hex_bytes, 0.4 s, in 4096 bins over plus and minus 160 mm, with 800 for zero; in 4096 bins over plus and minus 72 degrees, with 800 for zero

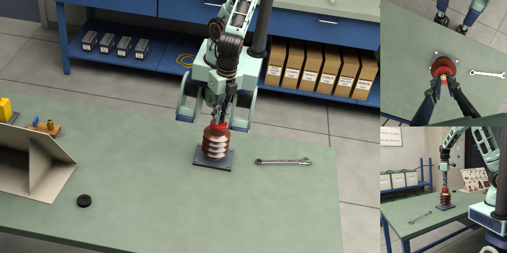R 178 1013 1269, 0 100 -1, 89 1 46, 17. Base. Camera 1205, 5 64 77, 100 -8 0

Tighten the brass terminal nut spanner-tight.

8008008007FF7FF7F9C4A800800800
